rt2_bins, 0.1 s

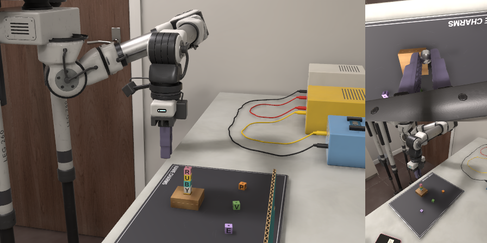R 595 -192 115, 0 0 -100, -19 98 0, 15. Camera 926 -1118 482, -29 91 -29, 95 30 0

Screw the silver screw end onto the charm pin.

0 133 126 132 128 129 165 255
